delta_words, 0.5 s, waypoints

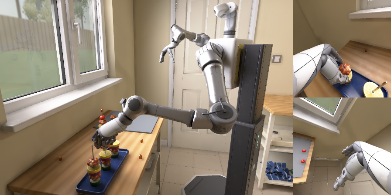R 164 107 1566, 0 100 0, -73 0 69, 104, tips 9 -10 133, 25 112 135, 7 113 135, -11 113 131. L -188 404 737, -27 91 33, 77 0 63, 31, tips 13 -16 134, 16 -77 136, 7 -48 68, -11 -46 60. Base. Camera 536, 0 26 97, 100 1 0

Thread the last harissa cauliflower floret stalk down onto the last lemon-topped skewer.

R right 0 L right 2 up 76 away 60 cw 2 open 16t499509500i500486500m499501511r500503510 B500500500
